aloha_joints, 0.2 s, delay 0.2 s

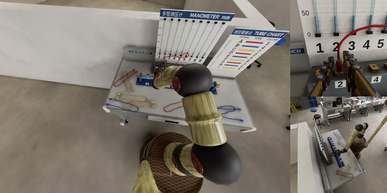R joints -18 3 55 90 -144 56 -19, 754 101 133, 97 -18 -14, -18 -98 2, 22. Torso joints 70. Base. Camera 44 199 744, 49 5 -87, 10 -100 0
[-0.321, 0.051, 0.967, 1.578, -2.519, 0.971, -0.328, 0.17, 0.070, 0.000, 0.000, 0.000]

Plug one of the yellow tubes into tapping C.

[-0.328, 0.030, 0.966, 1.599, -2.511, 0.971, -0.331, 0.17, 0.070, 0.000, 0.000, 0.000]
